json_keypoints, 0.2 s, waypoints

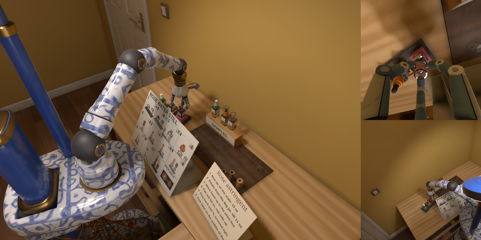R 499 379 107, 0 0 -100, -56 -83 0, 36, tips 0 -26 146, 22 13 146, -23 13 147. Base. Camera 217 -645 978, 19 71 -68, 96 -29 -4
{"arm": {"points": [498.9, 379.1, 227.1, 514.7, 401.9, 107.1, 483.2, 355.7, 107.2], "thumb": [0.0, -25.9, 146.4], "index": [22.4, 12.9, 146.3], "middle": [-22.7, 13.0, 146.5]}, "base": [0.0, 0.0, 0.000]}

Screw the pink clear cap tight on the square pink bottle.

{"arm": {"points": [498.8, 379.0, 229.1, 506.9, 405.3, 109.1, 491.0, 352.3, 109.2], "thumb": [0.0, -26.0, 146.3], "index": [22.0, 12.8, 146.3], "middle": [-22.9, 12.9, 146.5]}, "base": [0.0, 0.1, 0.001]}
